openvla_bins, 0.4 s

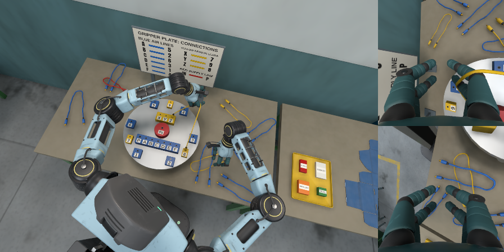R 138 165 1008, -20 68 70, -9 -72 68, 17, tips 19 -17 131, 19 16 131, -19 16 131, -19 -17 131. L 57 -137 1051, 46 15 88, -23 97 -5, 19, tips 18 19 131, 19 -17 131, -19 -17 131, -19 30 133. Base. Camera 1939, 7 -41 -91

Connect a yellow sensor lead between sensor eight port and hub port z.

127 129 126 128 129 128 40 128 128 128 128 128 128 128 128 128 128 128 128 120 136 135 132 127 131 0 128 120 125 128 141 123 128 140 123 128 119 123 150 117 126
